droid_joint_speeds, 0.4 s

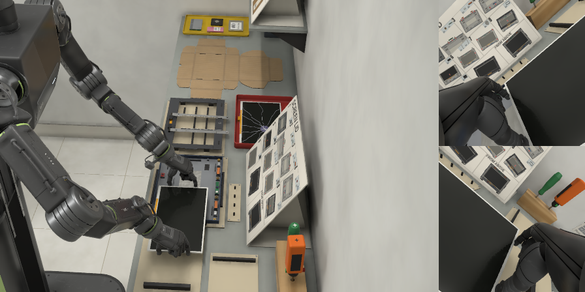R joints 56 38 -114 92 2 -49 109, 457 -155 50, 1 5 -100, 100 0 1, 47, tips 9 -1 104, 10 80 105, 5 37 62, -8 33 54, -17 33 49. L joints 9 24 -45 91 -5 -53 55, 455 116 50, 1 -5 -100, -100 -1 -1, 47, tips 9 1 104, 10 -80 105, 5 -37 61, -8 -34 54, -18 -33 49. Torso joints 926. Base. Camera 620 -1234 1340, -3 77 -64, 100 5 2

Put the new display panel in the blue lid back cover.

[-0.04, -0.57, 0.08, -0.30, 0.21, -0.25, -0.05, 0.42, 0.000, 0.000, 0.000, 0.000, 0.000, 0.000, 0.000, 0.000, 0.000, 0.000, 0.000, 0.000, 0.000, 0.000, 0.000, -0.02, 0.47, 0.11, -0.02, 0.43, 0.35, -0.14, 0.43, 0.000, 0.000, 0.000, 0.000, 0.000, 0.000, 0.000, 0.000, 0.000, 0.000, 0.000, 0.000, 0.000, 0.000, 0.000, 0.000, 0.000, 0.000, 0.000]
